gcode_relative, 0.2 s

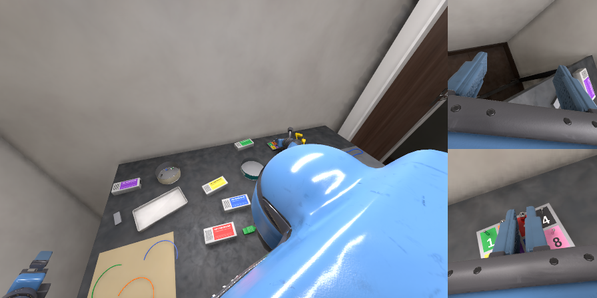R 386 -931 39, 65 -57 -50, -65 -76 0, 14. L 549 263 129, 81 8 -58, 40 -79 45, 94. Base. Head -46 41. Camera 88 -61 694, 52 -54 -66, -72 -69 0

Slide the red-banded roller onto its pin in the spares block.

T1 G91 G1 X4.0 Y11.7 Z19.7 A-1.7 B2.4 C3.2 S14.0
